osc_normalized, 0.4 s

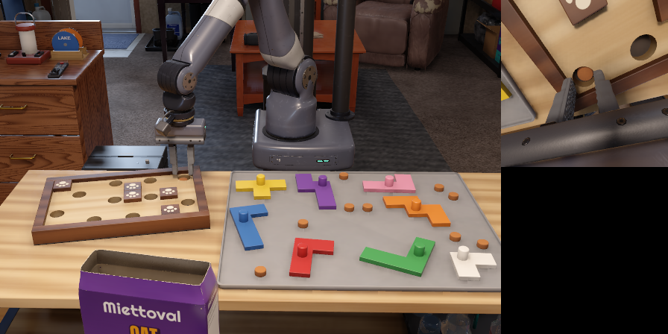R 403 -262 908, 0 0 -100, 0 -100 0, 26. Base. Camera 1685 -47 1548, -90 -4 -44, -4 100 -1

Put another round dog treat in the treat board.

[-0.002, 0.022, 0.090, 0.001, 0.002, 0.014, 0.34, 0.000, 0.000, 0.000]
